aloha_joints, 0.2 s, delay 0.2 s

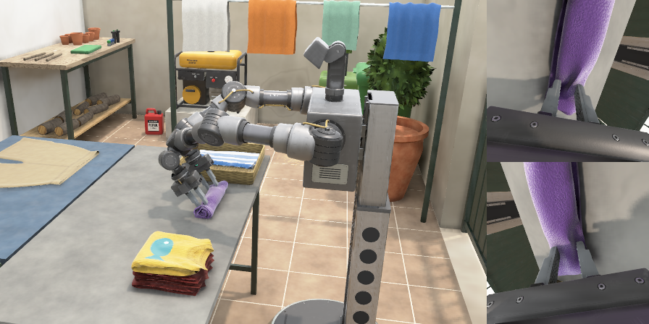R joints 97 -5 -139 57 -66 63 56, 514 -101 43, -56 6 -83, 83 4 -56, 29. L joints 95 -12 -143 49 -66 70 56, 516 63 42, -57 -5 -82, -82 4 57, 24. Torso joints 687. Base. Camera 62 1799 923, 16 -92 -37, -98 -17 1
[1.661, -0.203, -2.490, 0.860, -1.150, 1.215, 0.977, 0.22, 1.690, -0.087, -2.425, 0.987, -1.160, 1.108, 0.971, 0.26, 0.687, 0.000, 0.000, 0.000]

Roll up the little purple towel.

[1.711, -0.063, -2.207, 1.078, -1.218, 0.870, 1.084, 0.37, 1.741, 0.042, -2.219, 1.196, -1.176, 0.833, 1.103, 0.37, 0.687, 0.000, 0.000, 0.000]
